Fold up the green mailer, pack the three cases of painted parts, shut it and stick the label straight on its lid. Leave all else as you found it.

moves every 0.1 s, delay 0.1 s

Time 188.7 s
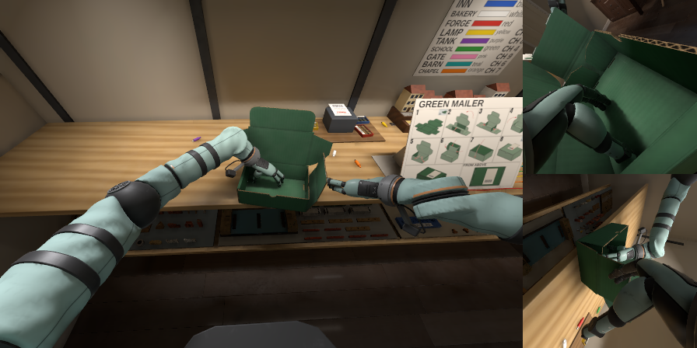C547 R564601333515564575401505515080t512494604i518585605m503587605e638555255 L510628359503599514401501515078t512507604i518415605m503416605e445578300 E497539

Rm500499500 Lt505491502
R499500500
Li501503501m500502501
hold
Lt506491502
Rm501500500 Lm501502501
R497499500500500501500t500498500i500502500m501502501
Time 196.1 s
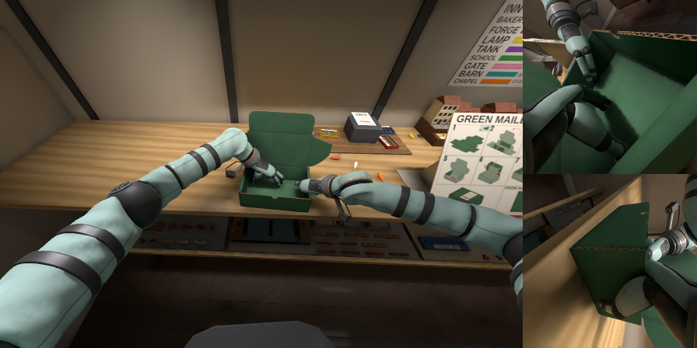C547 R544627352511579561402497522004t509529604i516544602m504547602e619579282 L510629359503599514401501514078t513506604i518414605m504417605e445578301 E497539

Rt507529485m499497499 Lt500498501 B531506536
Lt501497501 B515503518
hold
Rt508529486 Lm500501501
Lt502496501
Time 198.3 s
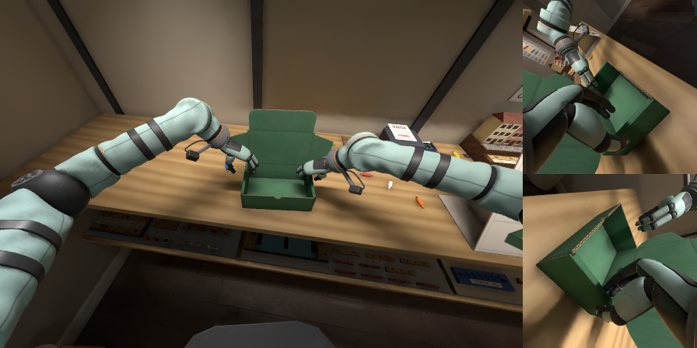C547 R545614350509594532402503519026t510519604i516558604m503558604e619562286 L489604347501600508400500506038t513486604i518436605m504436605e416567295 E497539

R505484494486494504500 Lt500491499i500507499m500503499
R507485491487494504500 Lt502479495i500515497m500507498
R509486486490495502500 Lt500498500i500502500m500501500
R510488483494497501500 Lt500505501i500496501m500498501
R506493487497498501500 L499499498
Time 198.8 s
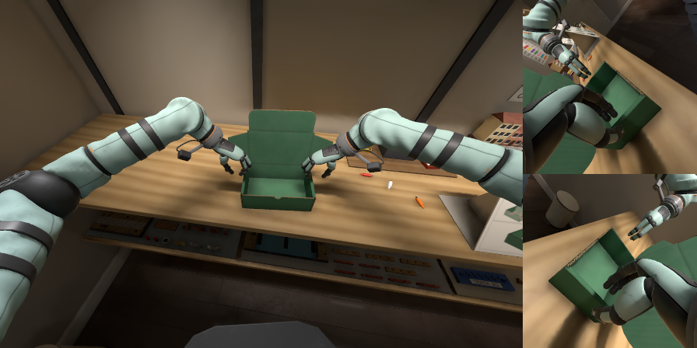C547 R548606346501600510400501508031t512517604i517560605m503561605e618558287 L487604347501600507400500507014t514471602i518447604m504443604e415567294 E497539

hold
R500499499
hold
hold
hold
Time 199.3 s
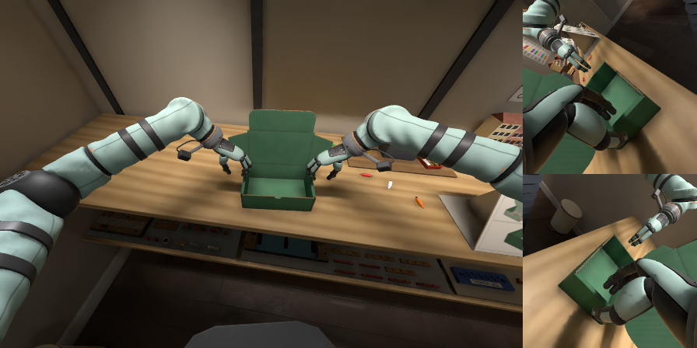C547 R550604343500600507400500506031t512517604i517560605m503561605e620557286 L487604347501600507400500507030t513482604i518439605m504439605e415567294 E497539

hold
R499499498
hold
hold
R502507501 L501508499500499500500
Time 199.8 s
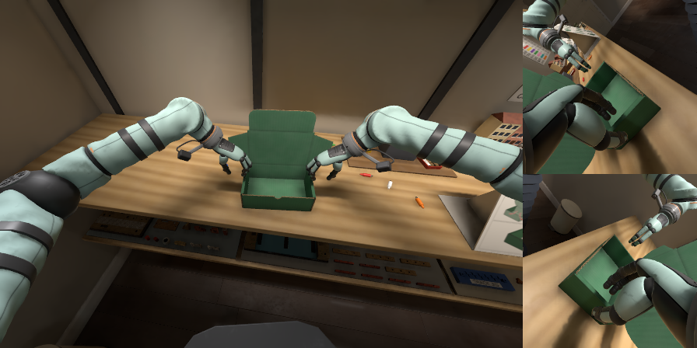C547 R549604343500600507400500506031t512517604i517560605m503561605e620557286 L487604347501600507400500507030t513482604i518439605m504439605e415567294 E497539

R503515502500499500500 L502516499500498500500
R502515501 L502515499
R500511500 L500510499
R499507499 L499507498
R500507498i500501500 L499507498
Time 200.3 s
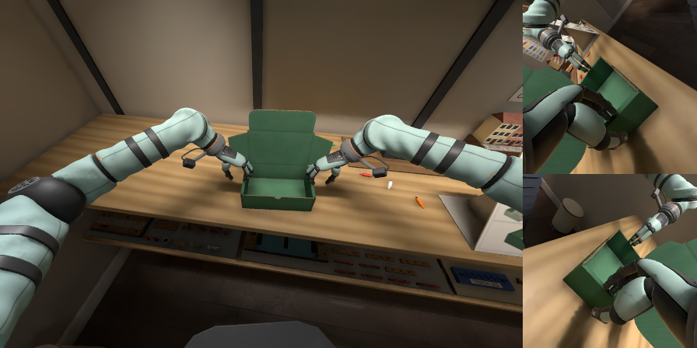C547 R550610344500600507400499505030t512517604i517560605m503561605e620560286 L487610347501600507400501505030t513482604i517439605m504439605e415570294 E497539

R500509499 L499510499
R500511500 L499512500
R501511500i502503501
Ri502504502 Li502499501
hold
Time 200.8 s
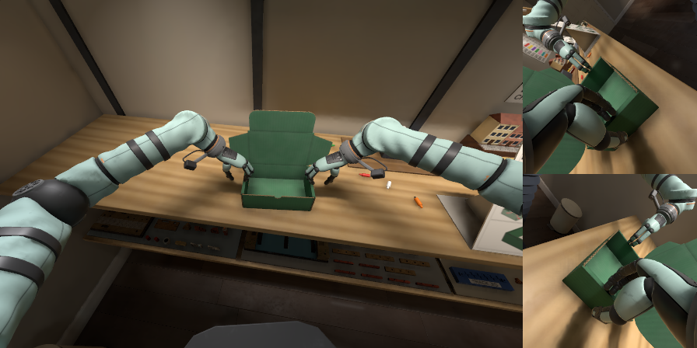C547 R550611345498600507400498506030t512517604i517559604m503561605e619562288 L488611349503600507400502505029t513482604i517440605m503440604e416572296 E497539

Ri502505502 Lm500498502
Li502498501
Ri502506502 Lm500497502
R501509499i502506503 L498508500
R501499499 L498499500
R501488499i502507503 L498488499
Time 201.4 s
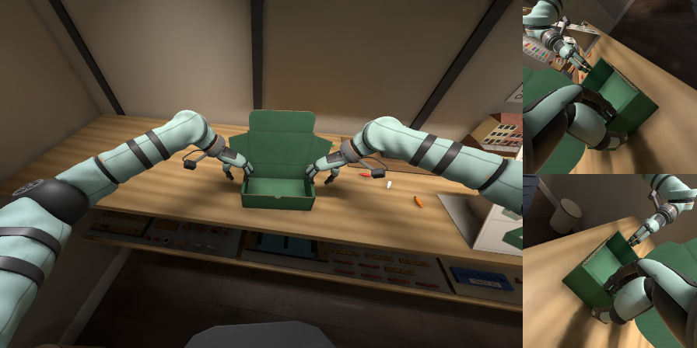C547 R550610345498600507400498506030t512517604i517560605m503561605e619561288 L488611348502600507400502505030t513482604i518439605m504440605e416572295 E497539

R500481499500499498500i502505501 L499480499i502498501m499497502
R499477497i500499499 L499477497i499500500m499500500
R499484496i499496498 L499484496i499501500m500501499
Lm500502499
Ri499498499
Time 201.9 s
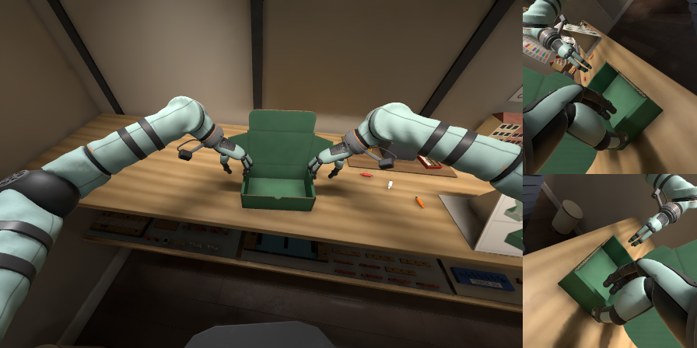C547 R551603344500600507400500505032t512517604i519562606m503561605e620557286 L487603347501600507400500505031t513482604i518438606m503438606e415566295 E497539

hold
hold
hold
hold
L499499499
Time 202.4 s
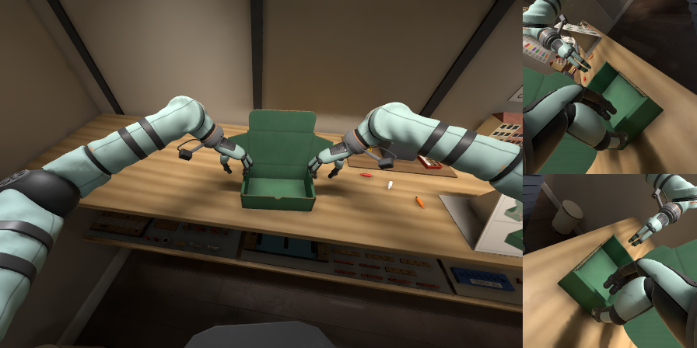C547 R550603344500600507400500505031t512517604i518561605m503561605e620557286 L487603347501600507400500505031t513482604i518439606m503439606e415566294 E497539

hold
hold
hold
R500495483499501500500t500494500i500506500m500507500e506493494 L481498485500494500500t500506500i500495500m500495500
R500492466t500489500i500512500m500512500e515487483 L463496471500488500500t500511500i500489500m500489500
R500490459499502500500t500484500i500517500m500517500 L455495465500486500500t500516500i500484500m500484500
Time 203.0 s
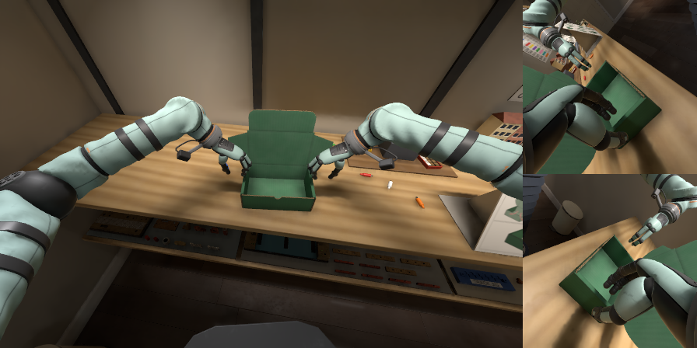C548 R550602339500600506400500506036t512515604i518564605m503564605e623553281 L482603343500600507400500499035t513484604i518437606m503437606e404566288 E497539

R500491458498502500500t501485500i500515500m500515500 L454495465499486500500t500514500i500486500m500486500
R501492460497501500500 L455496466499487499500
R502493462497501501500 L456496468499487499500t500505500
R502492462497502501500t500498500 L457497468498486500500
R501492461497502500500 L456497467498486500500
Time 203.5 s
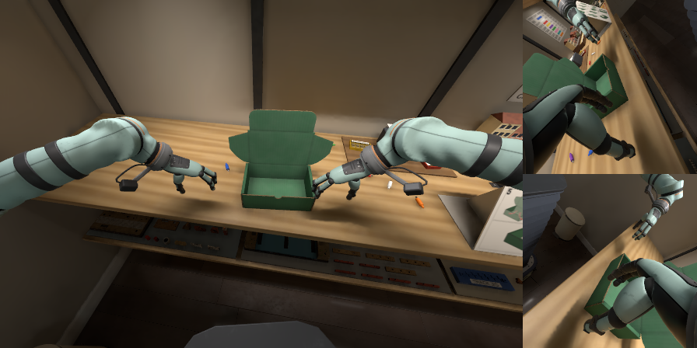C547 R552598320500600504400500508069t513499605i518580605m503580605e630548272 L461601327499600507403501475066t513500605i518421606m503421606e385561270 E497539

R501492460497502500500 L456496466499487500500
R501492462 L456495466499487500500
R501495476 L456495466499486500500
L456496467499486500500
L456496468499487500500
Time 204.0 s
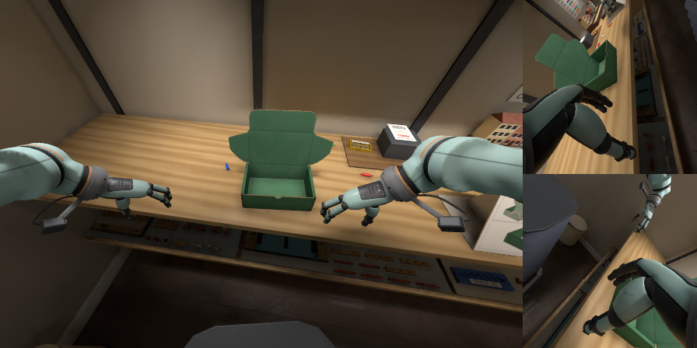C547 R552595302500600501401500511070t513498605i518581605m503581605e635540261 L437599310498600506413501451067t513501605i518421606m503421606e373544240 E497539

R501499500499500500500 L457496468498487500500e519441455
L457496467499486501500e523452459
L456495466499486501500e522467459
L455495466499486500500e518483458
L459496469499487500500e513496460
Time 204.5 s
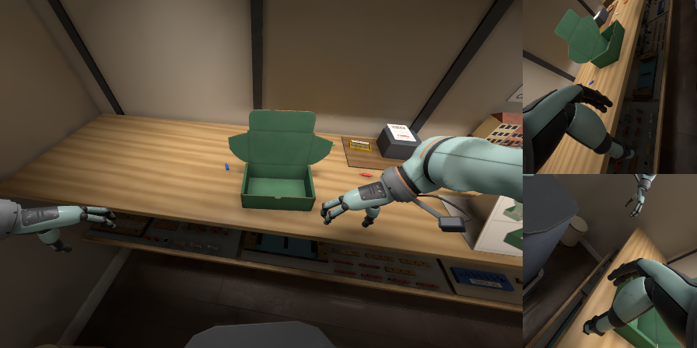C547 R552595302500600500401500511070t513498605i518581605m503581605e635540261 L413598292496600504428500430067t513501605i518421606m503421606e383516214 E497539

L475497480499492500500
hold
L499499499
hold
hold
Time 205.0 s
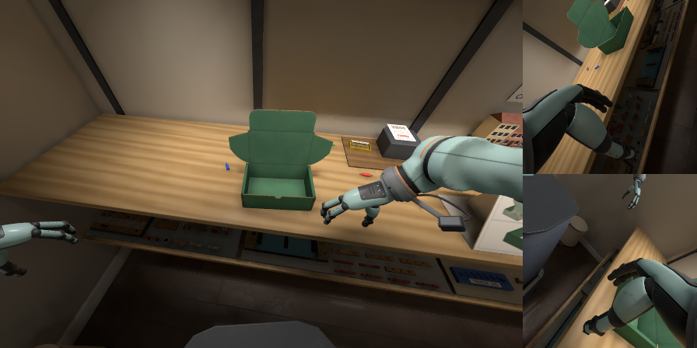C547 R552595302500600500401500511070t513498605i518581605m503581605e635541261 L402597284496600503438500422067t513501605i518421606m503421606e387515204 E497539

hold
R501498498
hold
L501499499
hold
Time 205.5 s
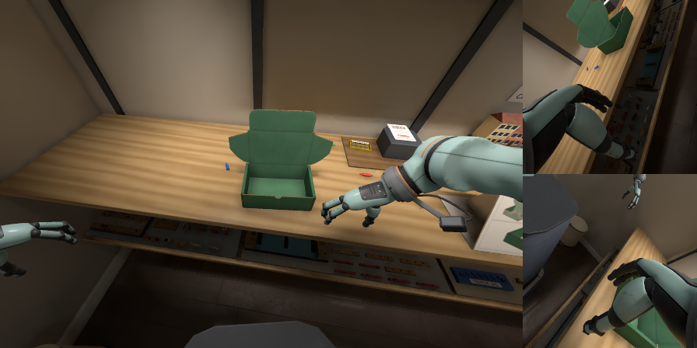C547 R553595302500600500401500511070t513498605i518581605m503581605e635540261 L402597283496600503438500422067t513501605i518421606m503421606e387515204 E497539

hold
hold
B501498499
B503493494
B505486487
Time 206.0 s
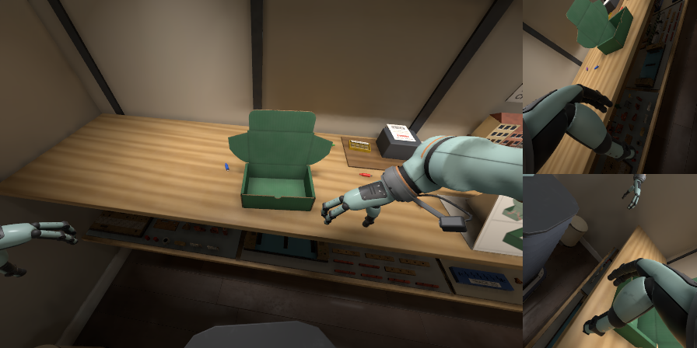C547 R553595302500600500401500511070t513498605i518581605m503581605e636540261 L402597284496600503438500422067t513501605i518421606m503421606e388515204 E497539

B508478480
R505500500 B511471474
B513464468
B515458462
B517452457
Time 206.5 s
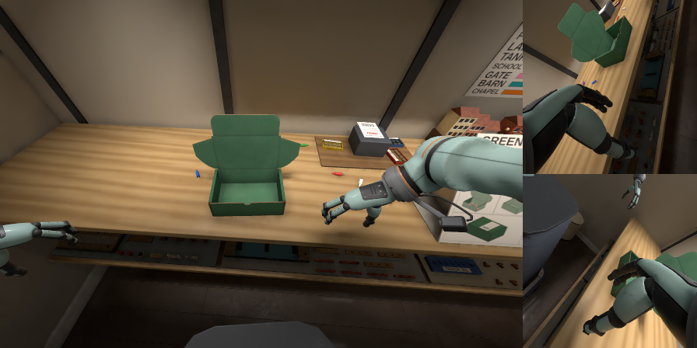C547 R553595302500600500401500511070t513498605i518581605m503581605e636540261 L402597283496600503438500422067t513501605i518421606m503421606e388515204 E497539

B518447452
B519442448
B521439445
B522436443
B522434442
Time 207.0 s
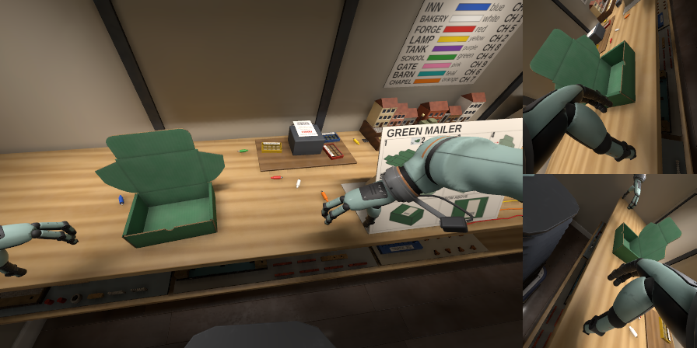C547 R553595302500600500401500511070t513498605i518581605m503581605e631540262 L402597283496600503438500422067t513501605i518421606m503421606e384515199 E497539

B522433441
B522434441
B521434441
B521436443
B520439446
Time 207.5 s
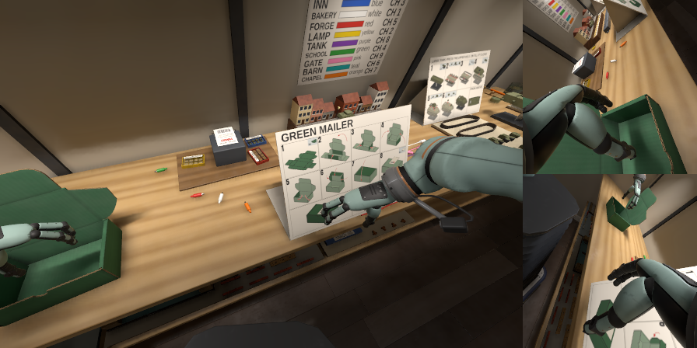C547 R553595302500600500401500511070t513498605i518581605m503581605e631540261 L402597283496600503438500422067t513501605i518421606m503421606e384515198 E497539

B519443449
B518447452
B517452457
B515458463
B512465469
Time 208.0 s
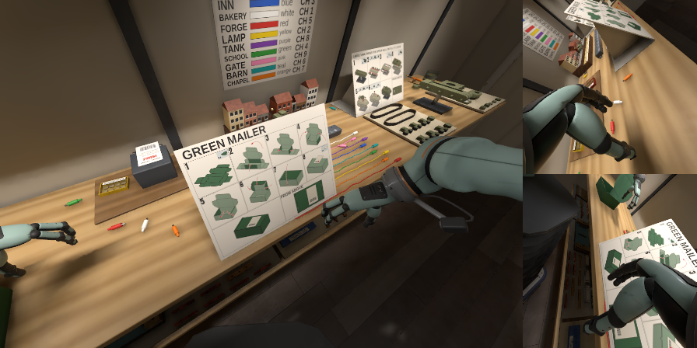C547 R552595302500600500401500511070t513498605i518581605m503581605e634540260 L402597283496600503438500422067t513501605i518421606m503421606e386515202 E497539

B510472474
B508479480
B505486488
B502494495
hold
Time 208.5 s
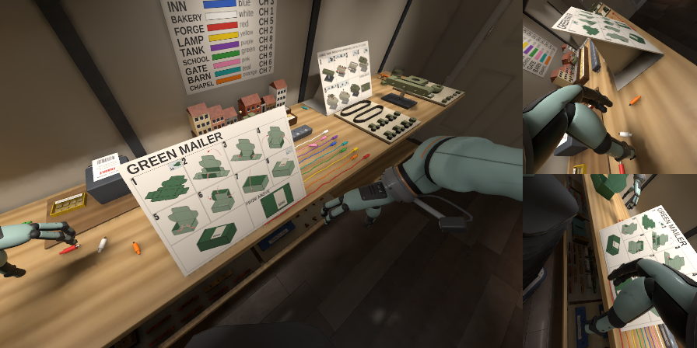C547 R552595302500600500401500511070t513498605i518581605m503581605e634540260 L401597283496600503438500422067t513501605i518421606m503421606e386515203 E497539

hold
hold
hold
hold
hold
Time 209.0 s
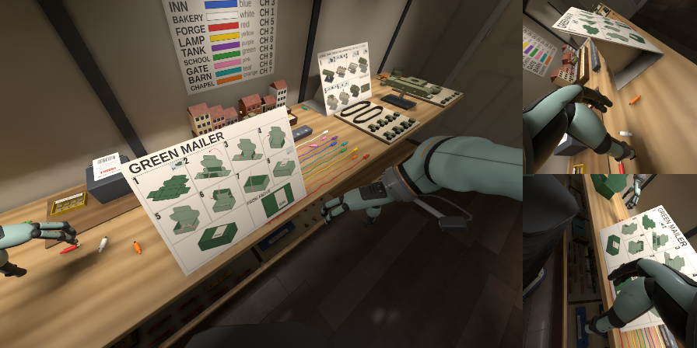C547 R553595302500600500401500511070t513498605i518581605m503581605e635540261 L402597283496600503438500422067t513501605i518421606m503421606e387515204 E497539

hold
hold
E504499
E523498
E554496
